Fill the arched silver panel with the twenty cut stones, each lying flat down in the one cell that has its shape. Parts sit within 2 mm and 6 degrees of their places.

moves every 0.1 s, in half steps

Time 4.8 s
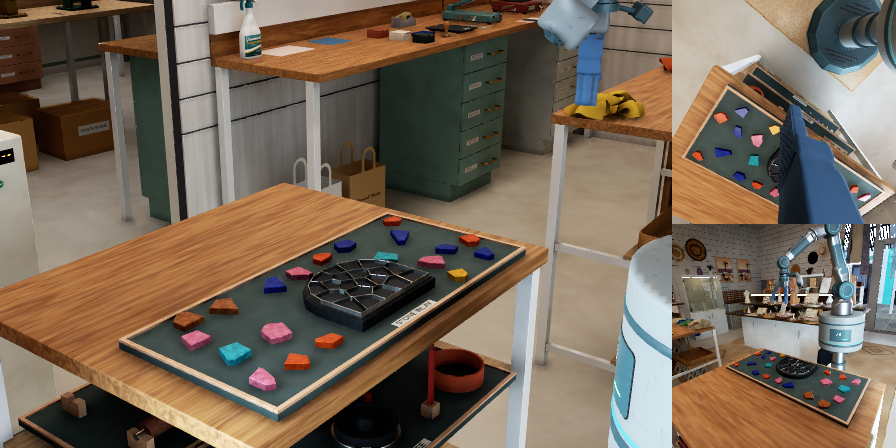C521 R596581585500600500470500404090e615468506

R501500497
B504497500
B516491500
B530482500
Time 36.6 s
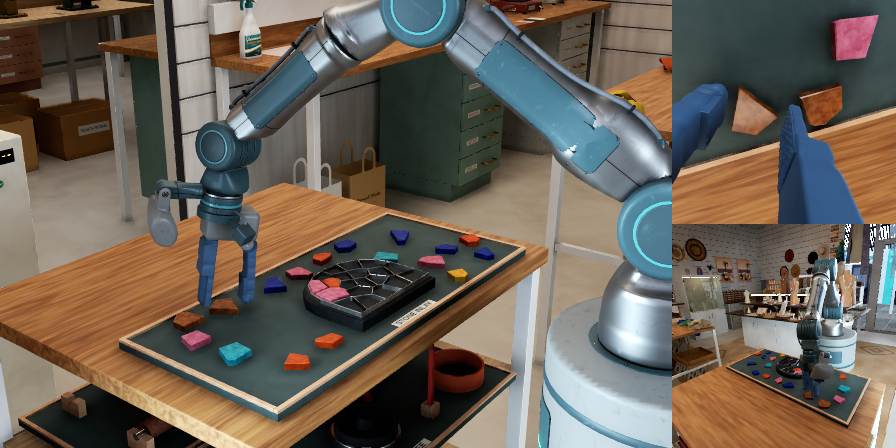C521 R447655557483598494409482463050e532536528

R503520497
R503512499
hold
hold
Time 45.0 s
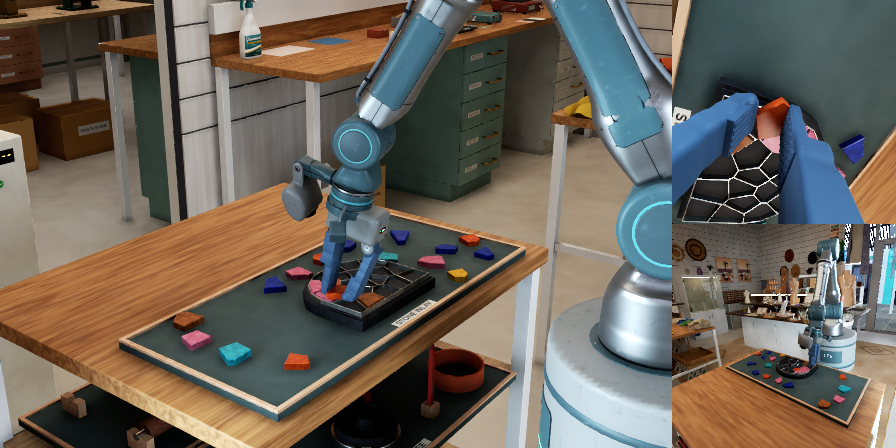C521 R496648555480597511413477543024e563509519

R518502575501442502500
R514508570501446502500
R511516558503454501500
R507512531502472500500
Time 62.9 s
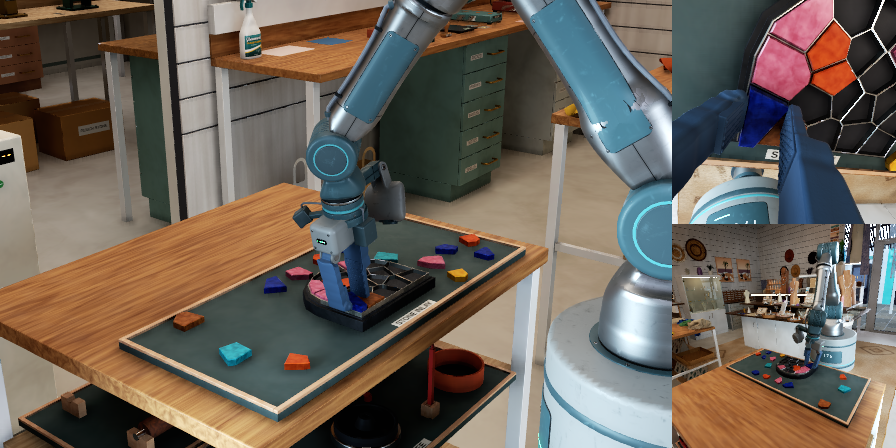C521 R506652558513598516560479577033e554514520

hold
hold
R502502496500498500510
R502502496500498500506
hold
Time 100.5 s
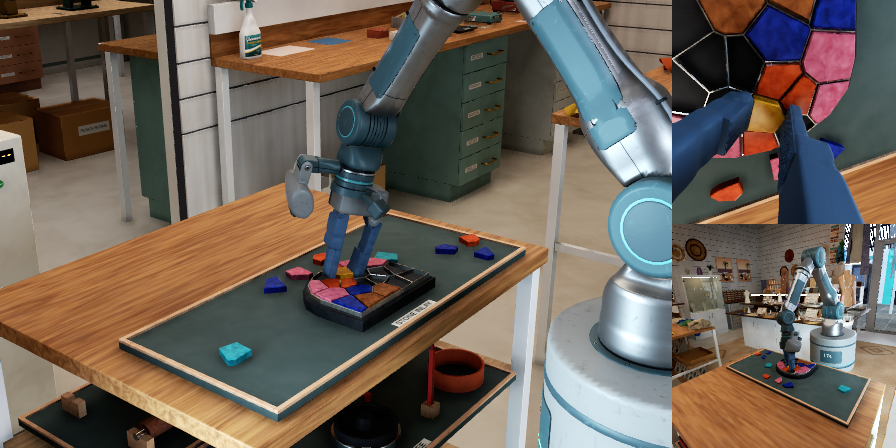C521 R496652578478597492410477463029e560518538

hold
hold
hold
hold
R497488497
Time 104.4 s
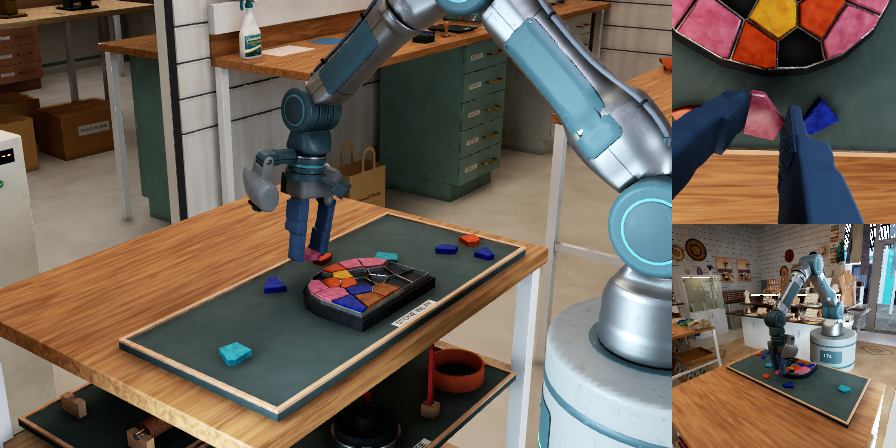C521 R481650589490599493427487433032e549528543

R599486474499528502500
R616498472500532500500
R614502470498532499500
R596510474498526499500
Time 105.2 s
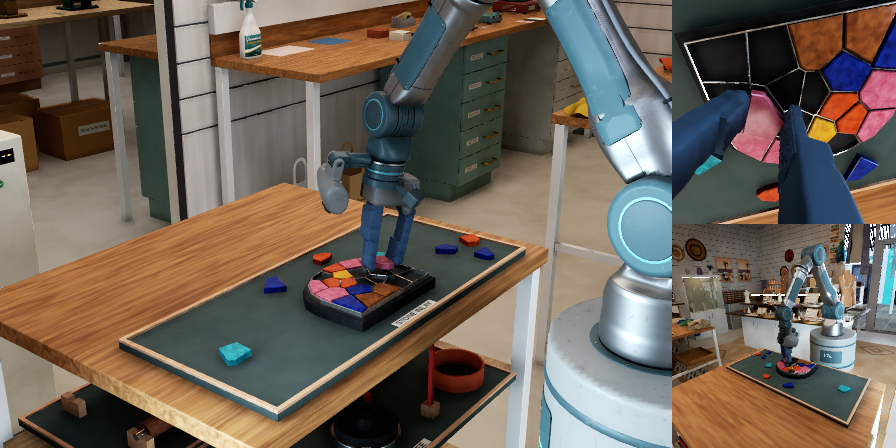C521 R512650582487599495410486458032e566514538

hold
hold
R501508498
R501514498
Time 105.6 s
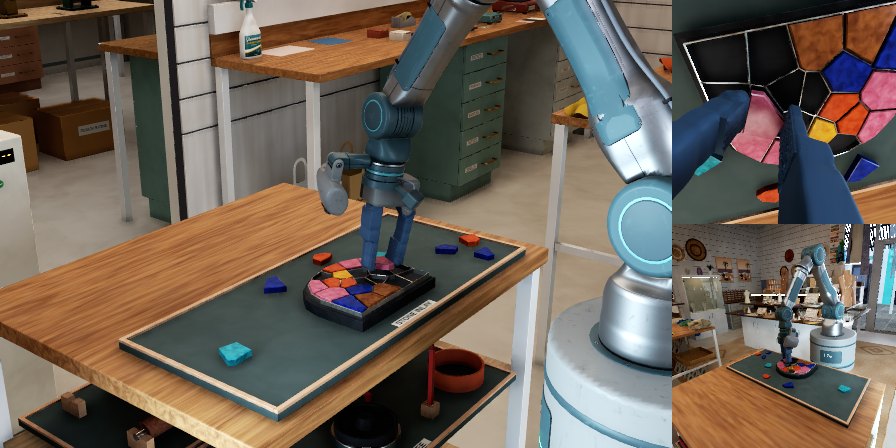C521 R512651582487599495410486458032e566514538

R502514496
R502508496
R502506496502500501500
R501506498
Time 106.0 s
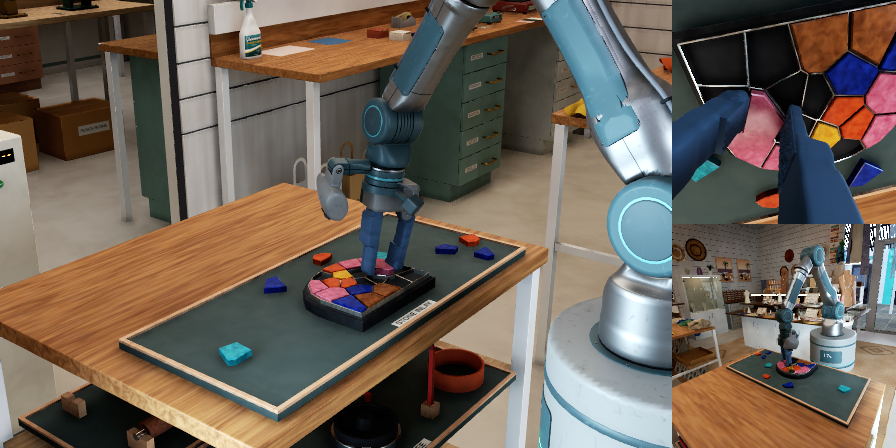C521 R512652582487599495410486458032e565515538

hold
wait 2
R502500496500500500510
R502500496500500500505
hold
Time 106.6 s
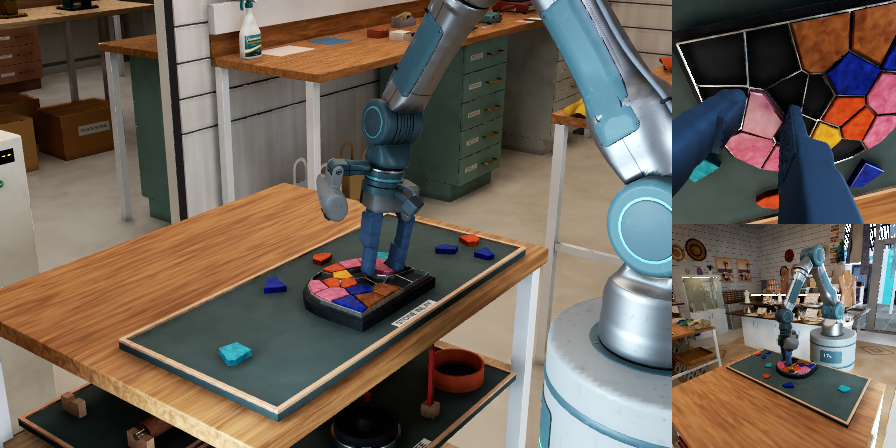C521 R512653582487599495410486458041e565515539

hold
hold
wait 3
R500500496
R498498495
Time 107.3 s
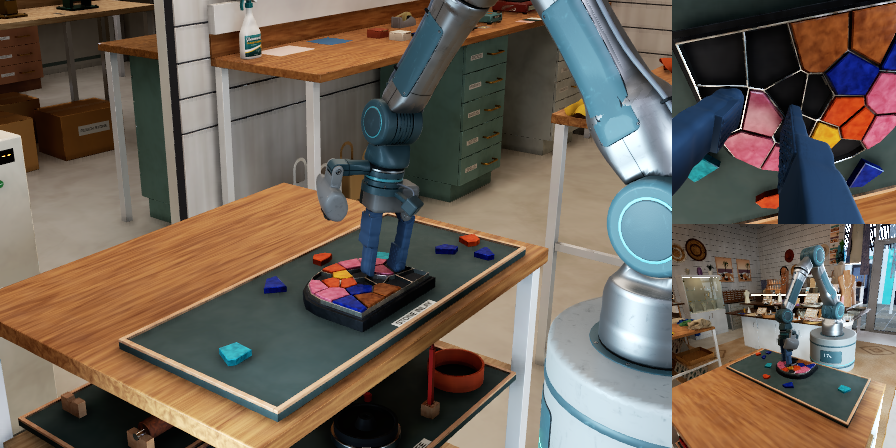C521 R511653582487599495410486458037e565515539

R498488495
R503478499500502500504
R517470516500514500500
R538470538499530502500
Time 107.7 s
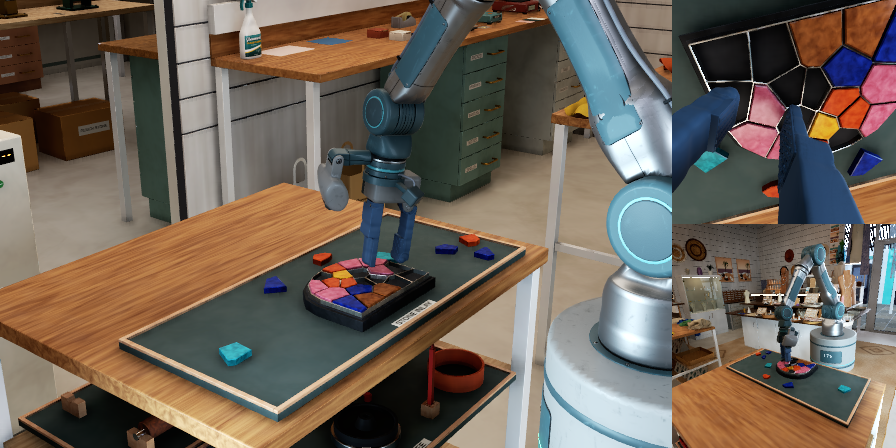C521 R513648584487599496408486463041e567513537

R564480568499554502500
R584492592499576504500
R593500604502586502500
R597502607502588502500
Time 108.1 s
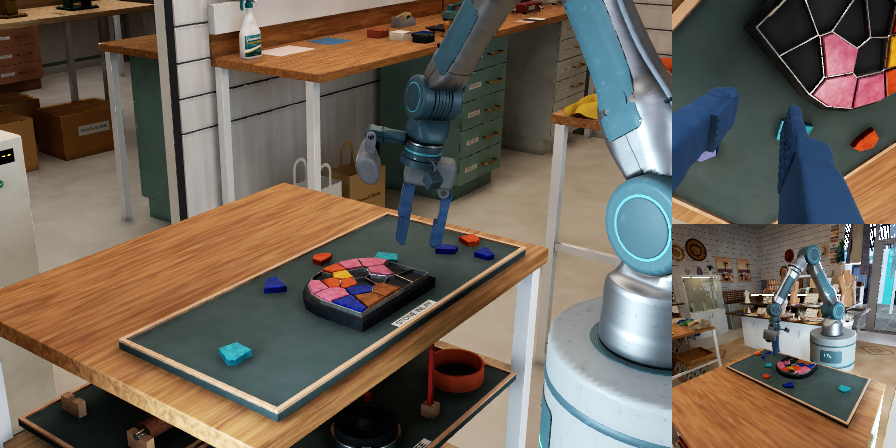C521 R529646603484599503402484514041e576512542

R596502606502588502500
R597502606502588501500
R596500606503588501500
R594504604504586502500
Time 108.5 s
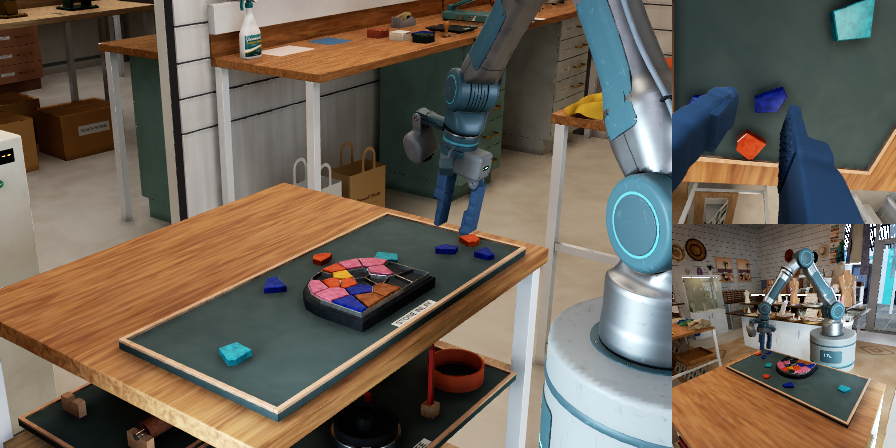C521 R549646626487598512429482568041e584515550

R582518588506574500500
R563534565506556499500
R534528536503532499500
hold
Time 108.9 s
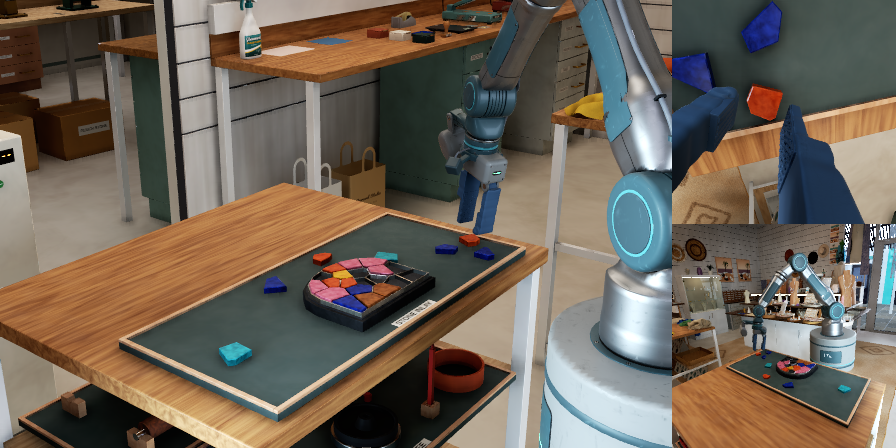C521 R559651638491598517456481588041e587519558

hold
hold
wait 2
R501502498
hold
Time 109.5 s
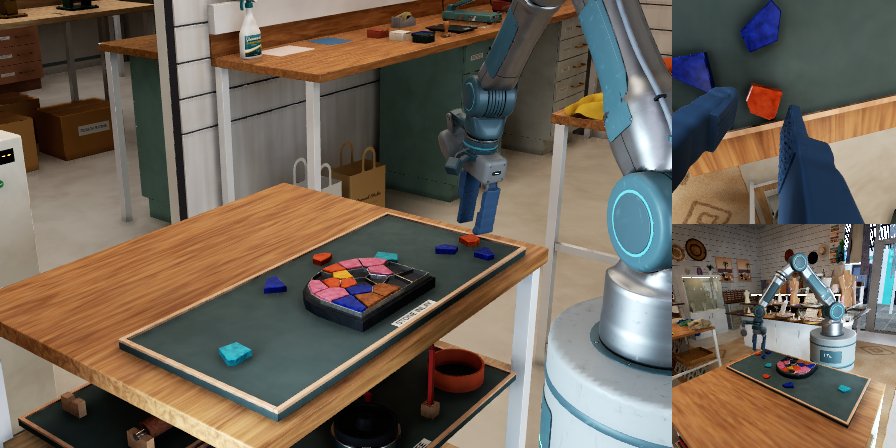C521 R559651637491598518456480587041e587520558

hold
hold
R502516496
R502532496
R502538496
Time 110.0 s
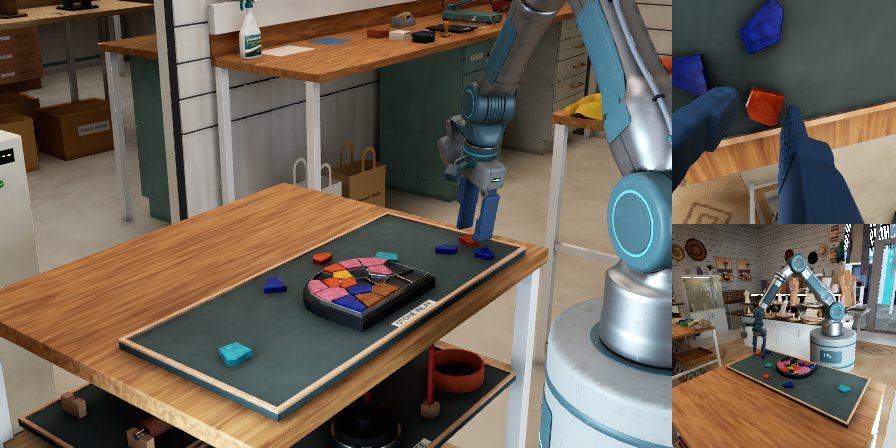C521 R559655638491598517456481587041e586521560

R503528499
R503518497
R502510496
R502506496
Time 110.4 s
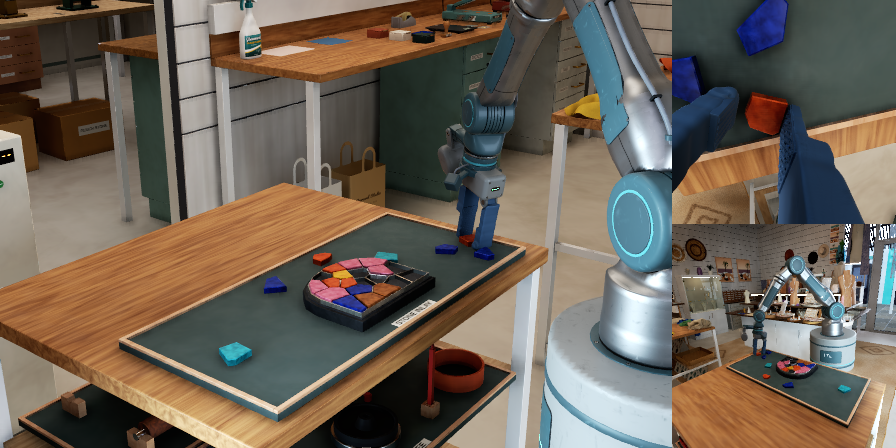C521 R559658638491598518456480587041e586523562

hold
hold
R502500496501500498480
hold
R501500498502500501500
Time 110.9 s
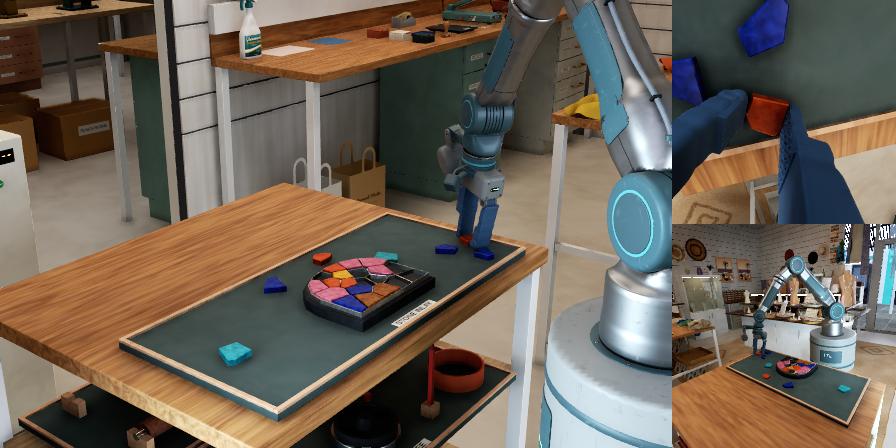C521 R559658637492598518456481588032e585523562

hold
hold
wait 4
R502500495
hold
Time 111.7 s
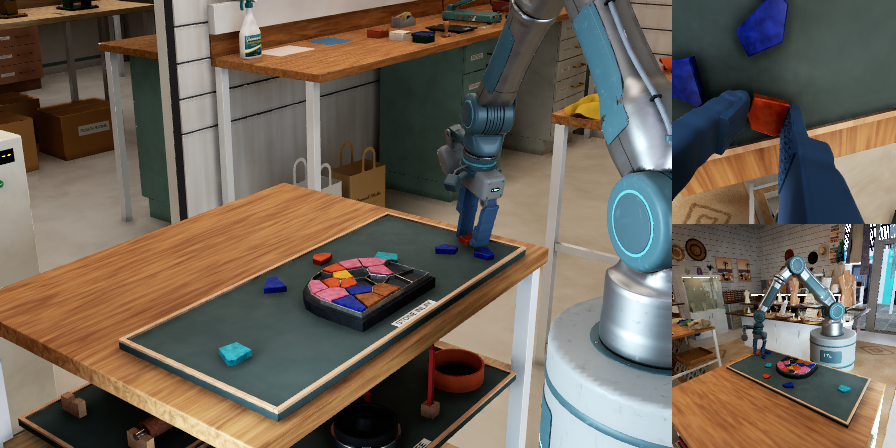C521 R559658638492598518456480587031e586523562

hold
hold
R501476498
R500454496
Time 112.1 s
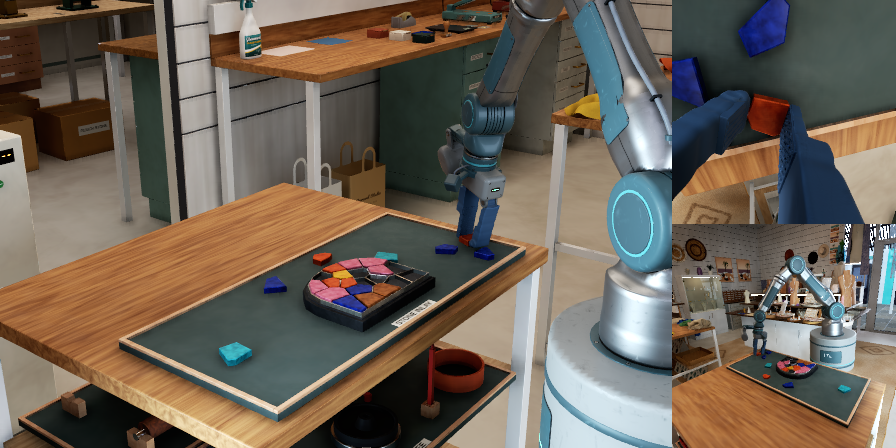C521 R559657637492598518456480587031e586522561

R488442484
R473452468
R445470445500502500500
R425488428
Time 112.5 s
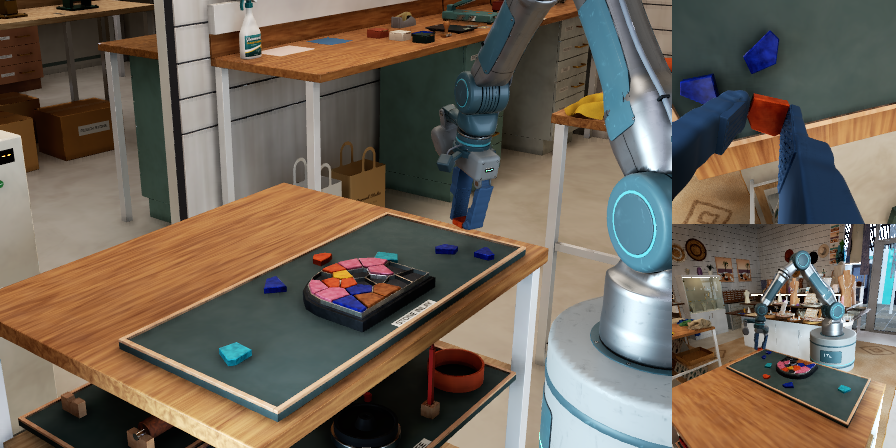C521 R553647632492598518456480588031e585516553

R413500414500504500500
R412500415
R413500413499502502500
R414500415499502502500
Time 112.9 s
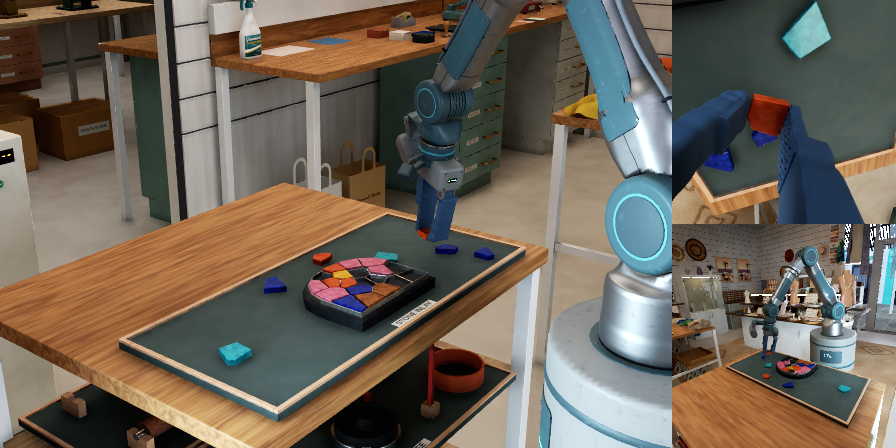C521 R538647617492598519458480588031e577513544

R414502415499504502500
R413500416
R411500414499502502500
R415502416500502500500
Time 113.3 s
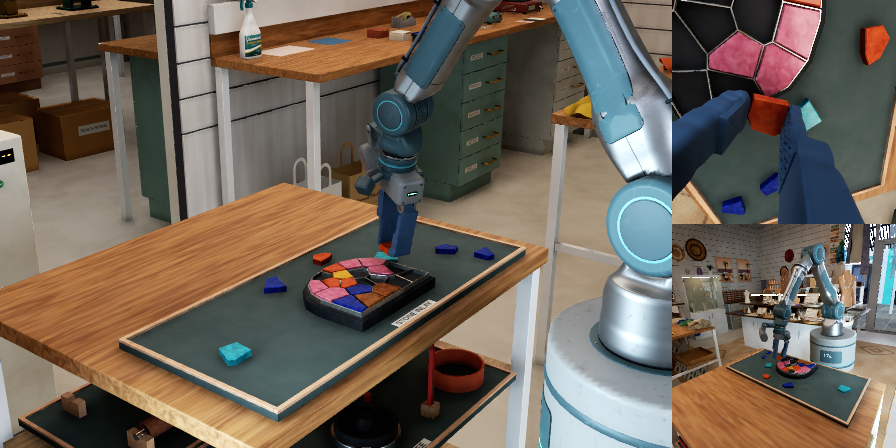C521 R520647600492598519460479589031e568513536

R429508428500502500500
R448514446499502502500
R473512471
R491506488
